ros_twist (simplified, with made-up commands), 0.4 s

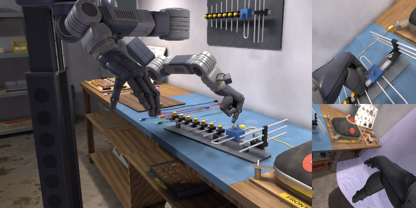R 290 -460 264, 0 0 -100, 94 -34 0, 96, tips 15 -12 123, 21 106 124, 4 106 125, -13 107 122, -28 104 102. L 582 -74 113, 0 0 -100, -89 -45 0, 0, tips 21 -44 80, 17 -47 124, 6 -44 75, -10 -40 66, -23 -39 59. Base. Camera 412 -1166 452, -9 97 -24, 100 9 -4

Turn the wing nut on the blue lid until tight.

right_twist: {linear: {x: 0.003, y: -0.001, z: -0.001}, angular: {x: 0.00, y: 0.00, z: 0.00}}
right_gripper: {position: 0.096}
right_thumb: {thumb_x: 0.000, thumb_y: 0.000, thumb_z: 0.000}
right_index: {index_x: 0.000, index_y: 0.000, index_z: 0.000}
right_middle: {middle_x: 0.000, middle_y: 0.000, middle_z: 0.000}
right_ring: {ring_x: 0.000, ring_y: 0.000, ring_z: 0.000}
right_little: {little_x: 0.000, little_y: 0.000, little_z: 0.000}
left_twist: {linear: {x: 0.026, y: -0.002, z: -0.026}, angular: {x: 0.00, y: 0.00, z: 0.00}}
left_gripper: {position: 0.000}
left_thumb: {thumb_x: 0.000, thumb_y: 0.000, thumb_z: 0.000}
left_index: {index_x: -0.002, index_y: -0.004, index_z: 0.003}
left_middle: {middle_x: 0.000, middle_y: 0.000, middle_z: 0.000}
left_ring: {ring_x: 0.000, ring_y: 0.000, ring_z: 0.000}
left_little: {little_x: 0.000, little_y: 0.000, little_z: 0.000}
cmd_vel: {linear: {x: 0.000, y: 0.000}, angular: {z: 0.000}}
